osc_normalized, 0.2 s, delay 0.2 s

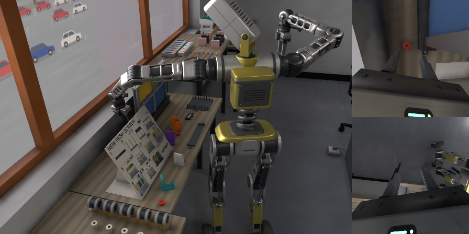R 420 -300 437, 0 0 -100, -100 -1 0, 52. L 284 633 108, 21 -16 -96, -59 -81 1, 50. Base. Camera -1361 368 1055, 87 -2 -50, -4 -100 -4

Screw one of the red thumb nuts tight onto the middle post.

[0.000, 0.000, 0.000, 0.000, 0.000, 0.000, 0.06, 0.019, 0.007, -0.073, 0.000, 0.000, 0.000, 0.10, 0.000, 0.000, 0.000]
